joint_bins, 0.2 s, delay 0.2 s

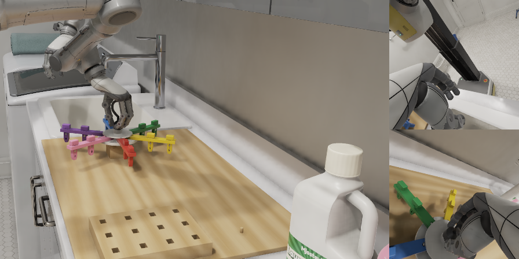R joints 98 19 -105 113 72 -92 161, 546 31 117, 0 0 -100, 70 -71 0, 20, tips 16 32 134, 25 69 135, 7 67 135, -11 62 132. L joints 84 92 -99 102 135 -87 -121, 444 486 186, 0 0 -100, 73 69 0, 38, tips 14 -23 134, 26 -77 136, 7 -77 136, -11 -43 71. Torso joints 887. Base. Camera 146 -1330 541, 42 86 -30, 90 -42 4

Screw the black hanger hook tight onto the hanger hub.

128 129 127 130 125 130 126 57 128 127 127 128 129 128 128 129 128 128 129 128 128 128 128 128 128 128 128 93 128 128 128 128 128 128 128 128 128 128 128 128 128 128 128 128
